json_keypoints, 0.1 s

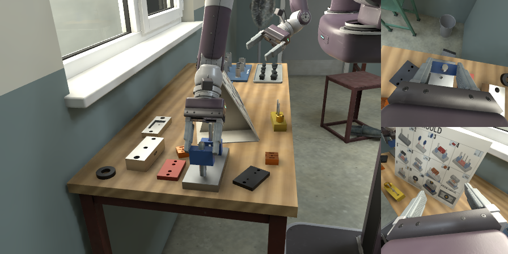R 349 -223 201, 68 59 -44, 73 -62 30, 94. L 434 403 97, -1 65 -76, 100 2 0, 58. Base. Camera 261 1078 471, 26 -87 -41, -97 -26 -6
{"right": {"points": [267.1, -293.6, 253.4, 307.1, -187.7, 183.8, 390.1, -258.3, 217.5]}, "left": {"points": [435.6, 325.4, 188.9, 472.9, 403.5, 97.1, 395.1, 402.2, 97.4]}, "base": [0.0, 0.0, 0.000]}

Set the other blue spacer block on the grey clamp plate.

{"right": {"points": [267.1, -293.8, 253.3, 307.1, -188.0, 183.7, 390.0, -258.5, 217.5]}, "left": {"points": [434.8, 324.5, 177.6, 467.1, 402.6, 85.9, 399.6, 401.5, 86.1]}, "base": [0.0, -0.1, 0.000]}
